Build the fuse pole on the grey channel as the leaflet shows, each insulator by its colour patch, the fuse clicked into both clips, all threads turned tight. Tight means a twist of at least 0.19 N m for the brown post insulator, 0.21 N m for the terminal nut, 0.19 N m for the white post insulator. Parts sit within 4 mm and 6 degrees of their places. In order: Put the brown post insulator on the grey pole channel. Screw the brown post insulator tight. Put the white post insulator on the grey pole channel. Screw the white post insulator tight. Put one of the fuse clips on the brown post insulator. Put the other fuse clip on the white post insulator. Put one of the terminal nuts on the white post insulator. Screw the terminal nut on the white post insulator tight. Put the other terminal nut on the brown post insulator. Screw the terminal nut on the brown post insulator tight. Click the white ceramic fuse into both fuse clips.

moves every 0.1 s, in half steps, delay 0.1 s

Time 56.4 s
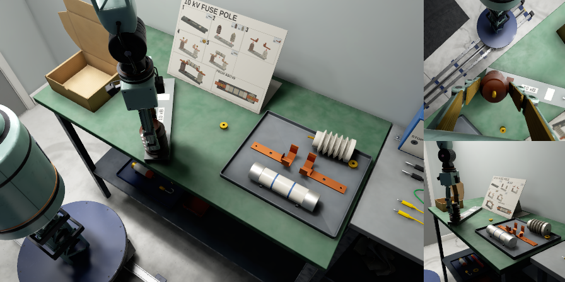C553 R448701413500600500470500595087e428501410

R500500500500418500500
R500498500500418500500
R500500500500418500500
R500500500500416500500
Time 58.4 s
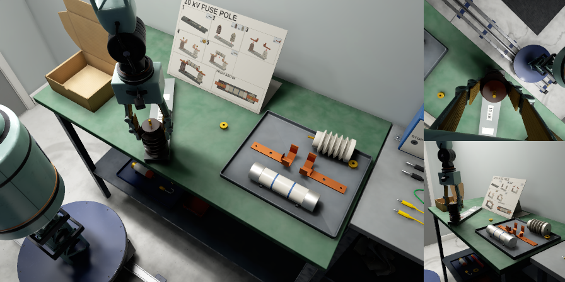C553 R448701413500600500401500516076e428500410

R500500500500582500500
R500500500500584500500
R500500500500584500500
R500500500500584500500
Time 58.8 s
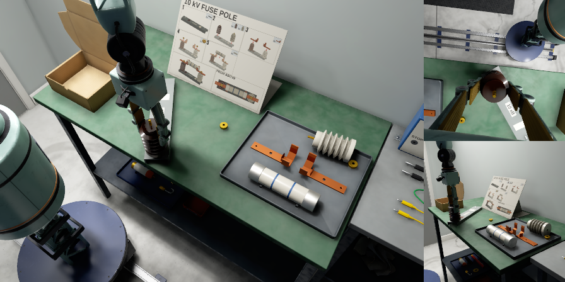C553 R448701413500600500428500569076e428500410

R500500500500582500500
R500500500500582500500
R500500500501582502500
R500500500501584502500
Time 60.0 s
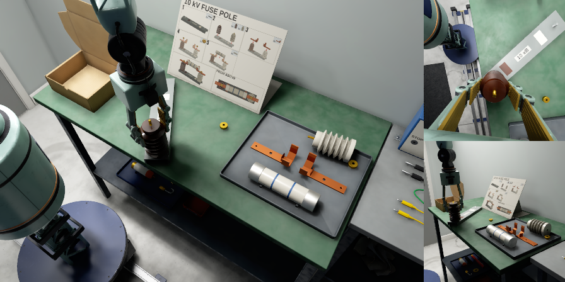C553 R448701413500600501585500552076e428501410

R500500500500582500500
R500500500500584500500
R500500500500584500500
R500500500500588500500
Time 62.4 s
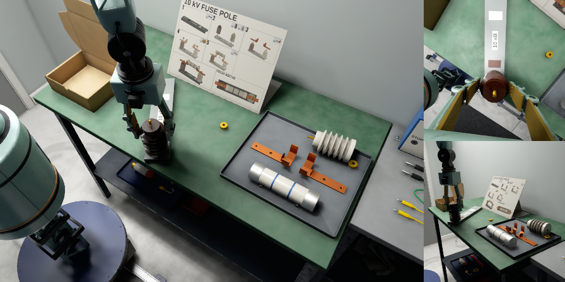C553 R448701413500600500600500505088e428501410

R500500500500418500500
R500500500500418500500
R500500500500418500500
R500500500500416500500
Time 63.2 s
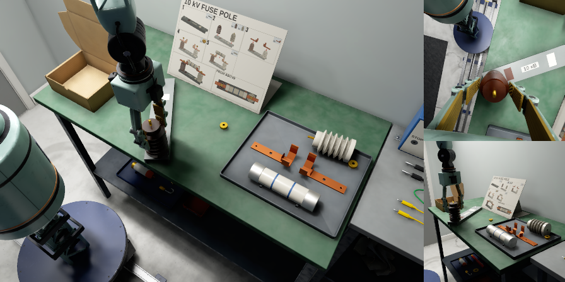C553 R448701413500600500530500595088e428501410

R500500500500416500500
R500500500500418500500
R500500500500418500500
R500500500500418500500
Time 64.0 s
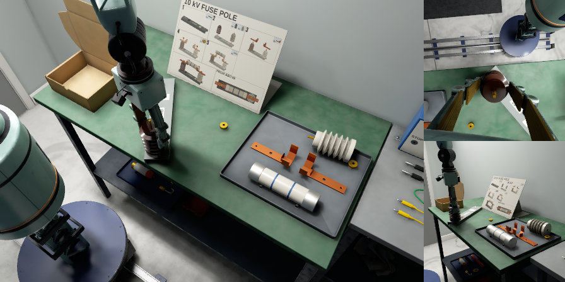C553 R448701413500600500421500561088e428501410

R500502500500418500500
R500500500500418500500
R500500500500416500500
R500500500500430500500
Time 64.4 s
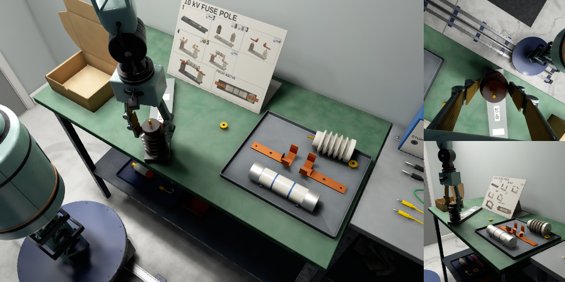C553 R448701413500600500400500505088e428501410

R500500500500462500500
hold
hold
R500500500500500500485
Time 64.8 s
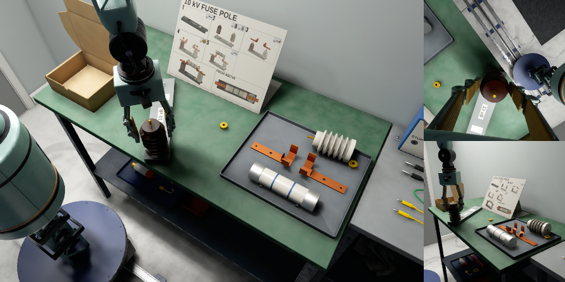C553 R448701413500600500402500480088e428501410

hold
hold
hold
hold
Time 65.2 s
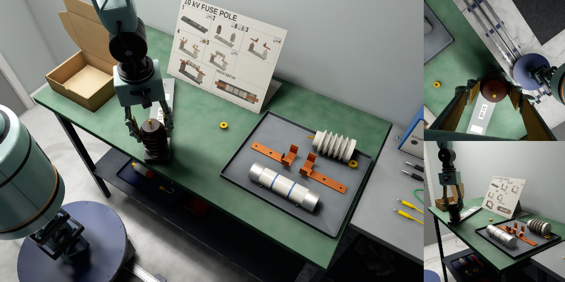C553 R448701413500600500402500479077e428501410

hold
R500500500500514500495
R500502500500544500500
R500502500500572500500
R500502500500582500500
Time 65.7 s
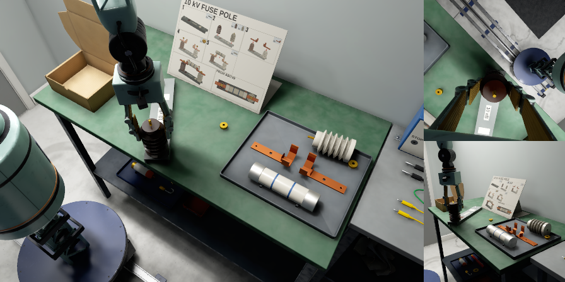C553 R448701413500600500400500508077e428501410

R500502500500584500500
R500502500500584500500
R500502500500584500500
R500502500500582500500
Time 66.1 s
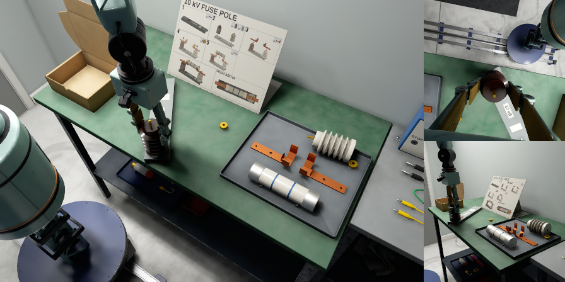C553 R448701413500600500423500563077e428501410

R500502500500584500500
R500502500500584500500
R500502500500584500500
R500502500500584500500
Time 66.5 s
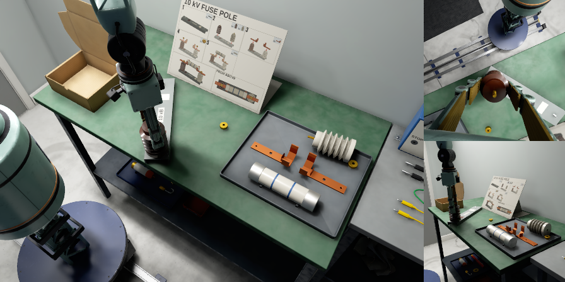C553 R448701413500600500473500596077e428501410

R500502500500584500500
R500502500500582500500
R500502500500582500500
R500502500500584500500
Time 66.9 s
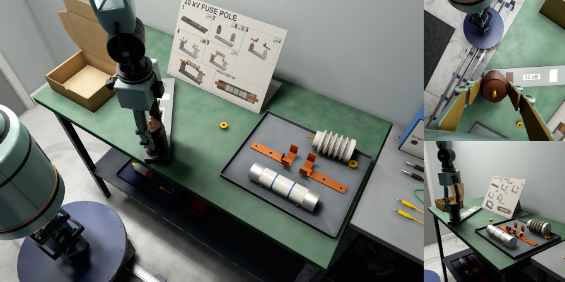C553 R448702413501600500533499594077e428501410

R500502500500584500500
R500502500501584502500
R500502500501582502500
R500502500498582501500
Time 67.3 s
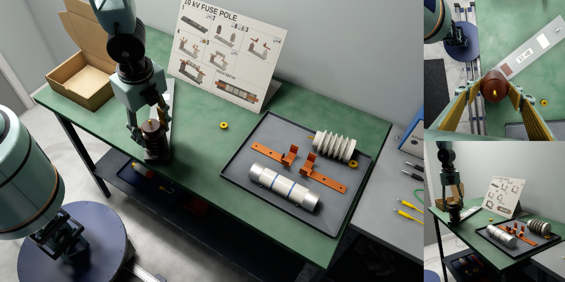C553 R448702413500600501581499559077e428501409

R500502500498584501500
R500502500498588501500
R500502500501588502500
R500502500501584502500
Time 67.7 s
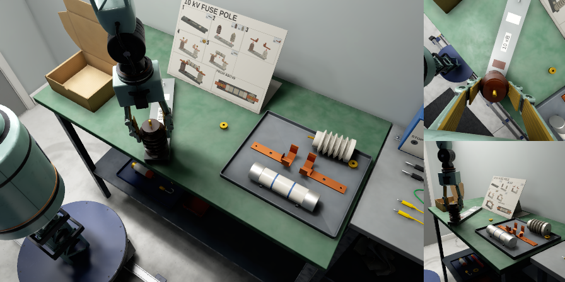C553 R448702413501600500600499502077e428501410

R500502500501584502500
R500502500499582503500
R500502500499582503500
R500502500501584502500
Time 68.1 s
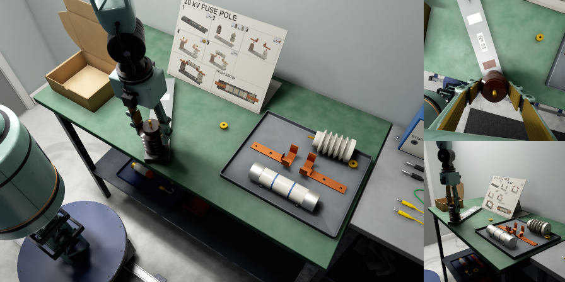C553 R448702413500600500584500445077e428501410

R500502500502586499500
R500502500501582502511
R500502500499562503500
R500500500499530503500
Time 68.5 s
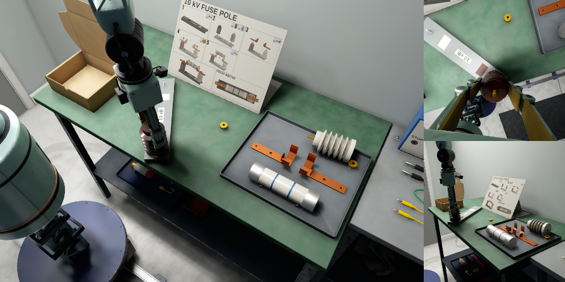C553 R448702413501600500541500409086e428501410

hold
hold
hold
R500502500500464500500
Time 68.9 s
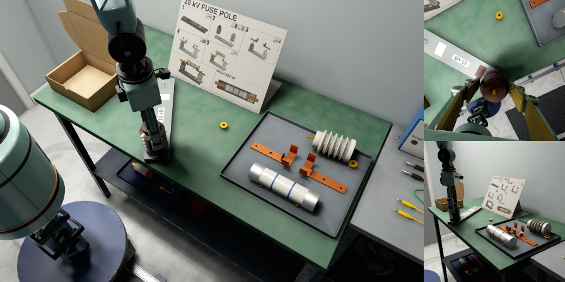C553 R448702413500600500538500408088e428501410

R500500500500432500500
R500500500500416500500
R500500500500416500500
R500500500500416500500
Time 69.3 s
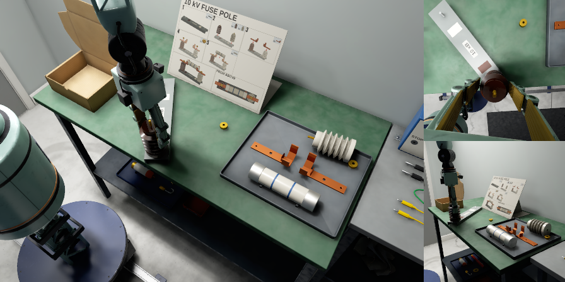C553 R448702413500600500580500441088e428501410

R500500500500416500500
R500500500500416500500
R500500500500416500500
R500500500500416500500
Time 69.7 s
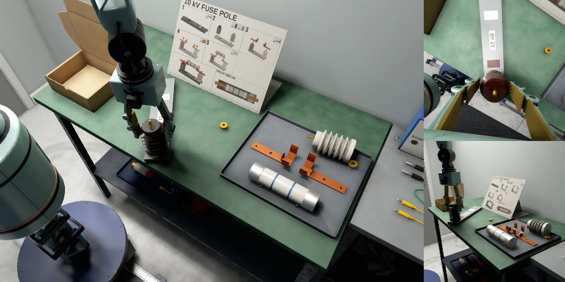C553 R448702413500600500600500498088e428501410

R500500500500416500500
R500500500500416500500
R500500500500418500500
R500500500500418500500
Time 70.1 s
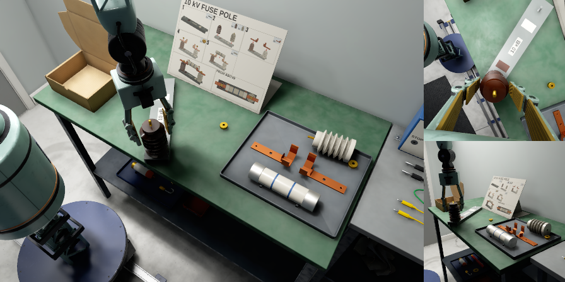C553 R448702413500600500583500556088e428501410

R500500500500418500500
R500500500500416500500
R500500500500416500500
R500500500500416500500
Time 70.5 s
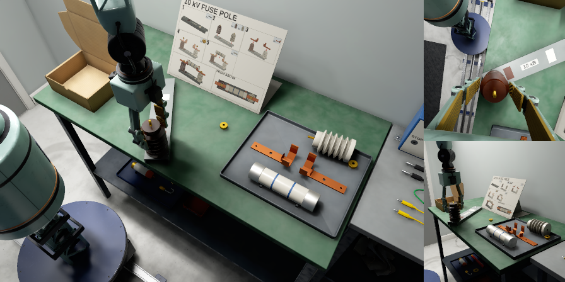C553 R448702413501600500536500593088e428501410

R500500500500416500500
R500500500500416500500
R500500500500418500500
R500500500500418500500
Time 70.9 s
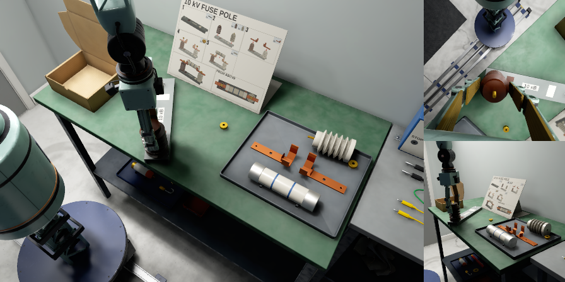C553 R448702413500600500476500597088e428501410

R500500500500416500500
R500500500500416500500
R500500500500416500500
R500500500500416500500
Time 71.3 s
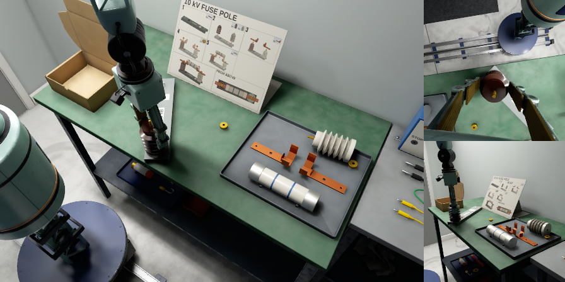C553 R448702413500600500425500566088e428501410

R500500500500418500500
R500500500500418500500
R500500500500416500500
R502500499500416500500
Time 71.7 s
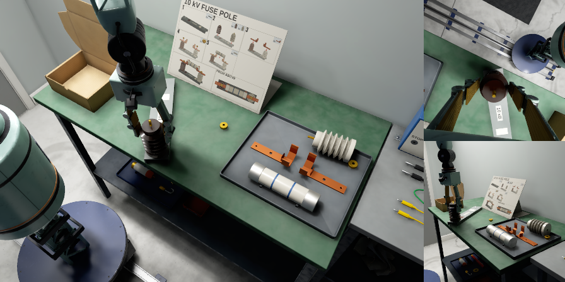C553 R448702413500600500401500511088e428501410

R500500500500416500500
R500500500500420500500
R500500500500444500500
R500500500500476500500
